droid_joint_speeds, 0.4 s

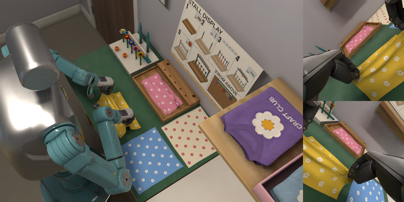R joints 28 27 -63 132 -4 -101 67, 356 -89 86, 1 0 -100, 100 -2 1, 0, tips 17 41 123, 21 54 124, 4 47 125. L joints 27 33 -61 134 0 -97 65, 358 110 84, 0 0 -100, -100 2 0, 0, tips 15 -38 124, 21 -47 125, 4 -45 125. Torso joints 314. Base. Camera 101 -702 1399, 28 43 -86, 85 -52 2

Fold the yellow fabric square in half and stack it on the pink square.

[0.09, -0.03, 0.09, 0.08, 0.14, -0.11, -0.09, 1.00, 0.000, 0.000, 0.000, 0.000, 0.000, 0.000, 0.000, 0.000, 0.000, 0.11, -0.06, 0.04, 0.09, 0.08, -0.21, 0.00, 1.00, 0.000, 0.000, 0.000, 0.000, 0.000, 0.000, 0.000, 0.000, 0.000, 0.000, 0.000, 0.000, 0.000]
